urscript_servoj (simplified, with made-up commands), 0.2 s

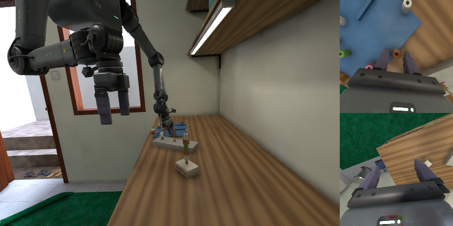R joints -33 -5 9 131 5 -98 -14, 239 -290 298, 0 0 -100, 0 100 0, 94. L joints 29 37 -106 74 -7 -49 -35, 287 293 28, 29 24 -93, 64 -77 0, 40. Torso joints 734. Base. Camera 488 -696 394, -20 96 -21, 98 20 -6
right: servoj([-0.5702, -0.0824, 0.1488, 2.2908, 0.0812, -1.7147, -0.2517])
right: rq_move(0)
left: servoj([0.5018, 0.6451, -1.8426, 1.2991, -0.1232, -0.8613, -0.6149])
left: rq_move(145)
set_torso([0.734])
set_base([0.000, 0.000, 0.0000])

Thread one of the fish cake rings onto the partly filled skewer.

left: servoj([0.5021, 0.6457, -1.8425, 1.3003, -0.1232, -0.8619, -0.6149])
left: rq_move(202)
